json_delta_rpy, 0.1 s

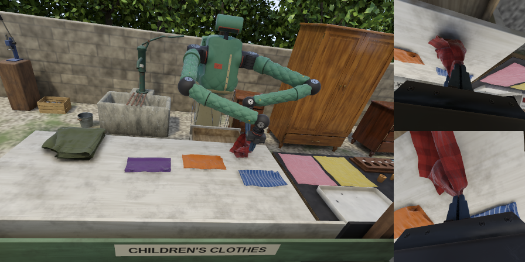R 825 117 892, -11 0 -99, 18 98 -2, 3. L 663 136 923, 54 0 -84, 0 100 0, 2. Base. Camera 1838 -406 1565, -86 14 -48, 9 99 12

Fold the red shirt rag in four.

{"right": {"position": {"x": 4.7, "y": 2.7, "z": 14.0}, "rotation": {"roll": 0.0, "pitch": 0.0, "yaw": 1.1}, "grip": 0.05}, "left": {"position": {"x": 0.8, "y": 1.2, "z": 8.7}, "grip": 0.00}}
